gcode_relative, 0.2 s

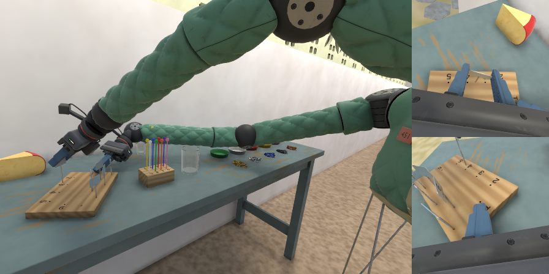R 1119 -82 855, 32 81 -49, 93 -38 0, 0. L 1148 46 937, 73 3 -69, 3 -100 0, 39. Camera 703 580 1175, 6 -97 -25, -99 -8 7

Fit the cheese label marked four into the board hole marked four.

T1 G91 G1 X0.0 Y0.0 Z0.0 A0.0 B0.0 C0.0 S0.8
T2 G91 G1 X0.4 Y9.8 Z-0.5 A-0.2 B0.1 C7.8 S28.9
